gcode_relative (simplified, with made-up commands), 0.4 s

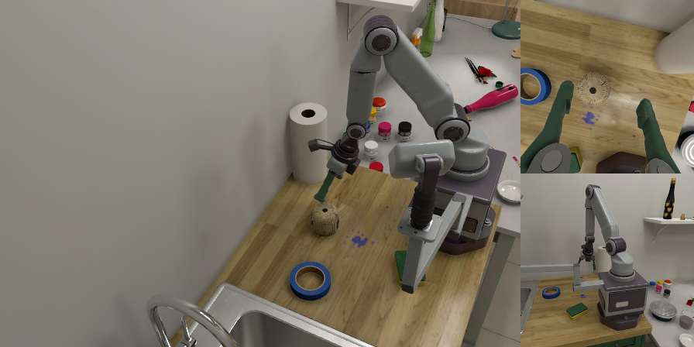R 307 132 142, 30 9 -95, -2 -99 -10, 100. Camera -100 1068 1128, 41 -61 -67, -87 -49 -9

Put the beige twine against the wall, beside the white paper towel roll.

G91 G1 X-12.1 Y22.4 Z-39.0 A-0.6 B-3.0 C2.6 S99.8
